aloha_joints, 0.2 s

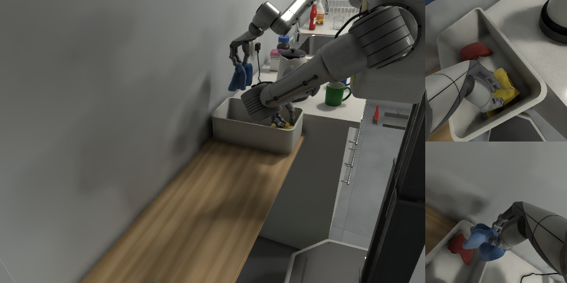R joints 65 77 -84 134 36 -66 90, 574 -270 332, -1 0 -100, 100 -3 -1, 8, tips 16 37 135, 25 61 135, 7 61 135, -11 55 132. L joints 56 -5 -95 91 35 -81 112, 357 -255 95, -38 -9 -92, -92 9 37, 21, tips 15 -32 134, 25 -69 135, 7 -69 135, -11 -69 131. Torso joints 927. Camera 139 1014 818, 35 -77 -54, -92 -38 -6
[0.977, -0.085, -1.657, 1.582, 0.615, -1.413, 1.956, 0.20, 0.015, -0.032, 0.134, 0.025, -0.069, 0.135, 0.007, -0.069, 0.135, -0.011, -0.069, 0.131, 1.131, 1.348, -1.461, 2.339, 0.625, -1.149, 1.565, 0.08, 0.016, 0.037, 0.135, 0.025, 0.061, 0.135, 0.007, 0.061, 0.135, -0.011, 0.055, 0.132, 0.927]

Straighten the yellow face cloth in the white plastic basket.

[1.002, -0.086, -1.655, 1.607, 0.590, -1.461, 1.971, 0.20, 0.016, -0.031, 0.134, 0.025, -0.069, 0.135, 0.007, -0.069, 0.136, -0.011, -0.069, 0.131, 1.132, 1.349, -1.461, 2.338, 0.626, -1.147, 1.563, 0.00, 0.019, 0.060, 0.127, 0.023, 0.049, 0.131, 0.006, 0.055, 0.132, -0.011, 0.055, 0.131, 0.927]
